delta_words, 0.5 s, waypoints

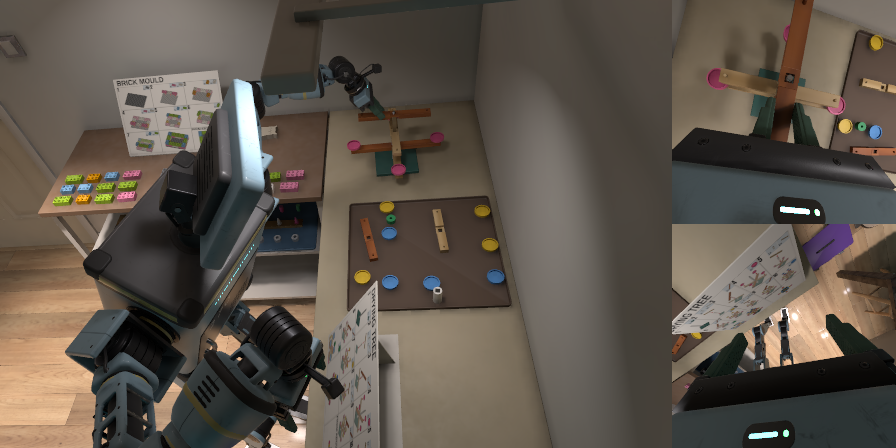R -164 871 367, 0 100 0, -40 0 -92, 110. L 18 1049 1390, 53 85 1, 1 1 -100, 25. Base. Camera 1274, -9 75 66, 99 12 0

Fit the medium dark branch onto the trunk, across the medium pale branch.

R right 0 L down 16 near 1 tipaway 0 close 8 B500500500
